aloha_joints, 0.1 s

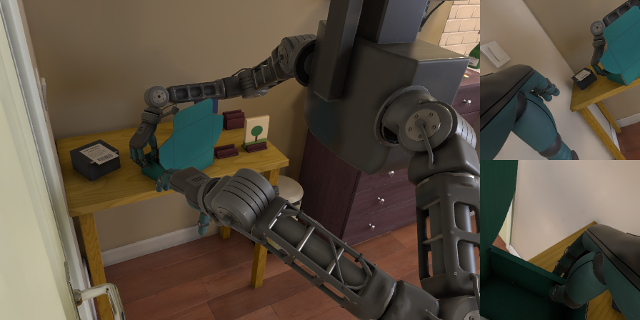R joints -6 55 1 98 80 -65 -28, 455 -412 61, -16 12 -98, 84 53 -7, 8, tips 14 35 124, 21 57 125, 4 58 125, -13 58 122. L joints 33 52 -33 123 88 -54 -24, 458 89 273, 13 -38 -91, -31 86 -41, 96, tips 15 12 123, 21 -106 124, 4 -106 125, -13 -107 122. Torso joints 426. Base. Camera 599 653 752, -34 -77 -53, -93 37 7
[0.569, 0.913, -0.576, 2.150, 1.542, -0.938, -0.413, 1.00, 0.015, 0.012, 0.123, 0.021, -0.106, 0.124, 0.004, -0.106, 0.125, -0.013, -0.107, 0.122, -0.097, 0.963, 0.025, 1.713, 1.389, -1.142, -0.482, 0.08, 0.014, 0.035, 0.124, 0.021, 0.057, 0.125, 0.004, 0.058, 0.125, -0.013, 0.058, 0.122, 0.426, 0.000, 0.000, 0.000]

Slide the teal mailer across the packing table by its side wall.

[0.569, 0.912, -0.576, 2.150, 1.542, -0.938, -0.413, 1.00, 0.015, 0.012, 0.123, 0.021, -0.106, 0.124, 0.004, -0.106, 0.125, -0.013, -0.107, 0.122, -0.098, 0.962, 0.026, 1.711, 1.390, -1.142, -0.481, 0.18, 0.015, 0.029, 0.124, 0.021, 0.064, 0.125, 0.004, 0.065, 0.125, -0.013, 0.065, 0.122, 0.426, 0.000, 0.000, 0.000]
